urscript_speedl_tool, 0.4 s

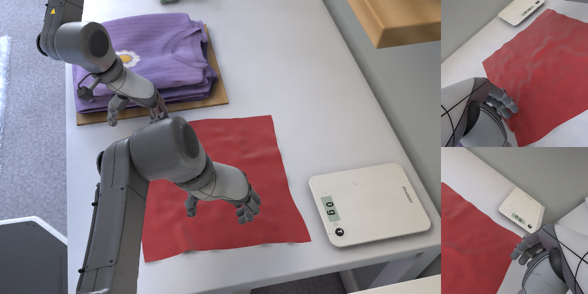R 4 735 401, -17 99 -3, 97 17 15, 72, tips 11 7 134, 25 95 136, 6 95 135, -11 96 131. L -180 793 640, -22 97 -3, -97 -23 -13, 71, tips 11 -7 134, 25 -95 136, 6 -95 136, -11 -95 131. Base. Camera 868, 1 81 59, 100 -2 0

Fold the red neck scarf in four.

speedl(in_tool([0.000, 0.000, 0.000, 0.00, 0.00, 0.00]), a=5) # right
rq_move(77) # right
set_thumb([0.000, 0.000, 0.000]) # right
set_index([0.000, 0.000, 0.000]) # right
set_middle([0.000, 0.000, 0.000]) # right
set_ring([0.000, 0.000, 0.000]) # right
speedl(in_tool([0.002, -0.088, -0.057, 0.11, 0.00, -0.04]), a=5) # left
rq_move(79) # left
set_thumb([0.000, 0.000, 0.000]) # left
set_index([0.000, 0.000, 0.000]) # left
set_middle([0.000, 0.000, 0.000]) # left
set_ring([0.000, 0.000, 0.000]) # left
set_base([0.000, 0.000, 0.000])
